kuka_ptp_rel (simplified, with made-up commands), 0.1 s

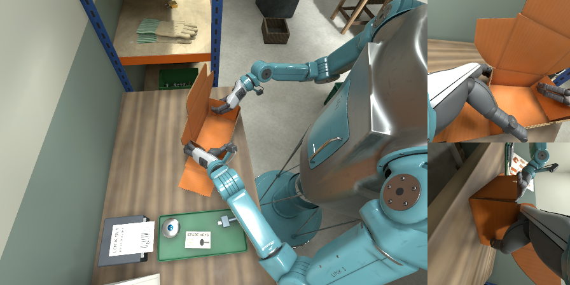R joints 14 27 -27 109 51 -41 -83, 499 -102 43, 76 11 -64, -4 99 12, 15, tips 15 34 122, 21 65 124, 4 63 125. L joints 14 33 -31 111 40 -40 68, 462 76 54, 4 -85 -52, -97 -15 17, 96, tips 24 31 112, 21 -121 114, 4 -123 114. Torso joints 306. Base. Camera 342 406 684, 15 -47 -87, -94 -34 2

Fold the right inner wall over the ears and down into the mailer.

R: PTP_REL {A1 0.14, A2 -0.13, A3 -0.33, A4 -0.44, A5 -0.43, A6 -0.02, A7 -0.19}
R: GRIP(0.4)
L: PTP_REL {A1 0.04, A2 0.01, A3 -0.01, A4 -0.05, A5 0.06, A6 0.01, A7 -0.02}
L: SET_thumb({thumb_x 0.0, thumb_y 1.2, thumb_z -0.6})
L: SET_index({index_x 0.1, index_y -1.8, index_z -0.7})
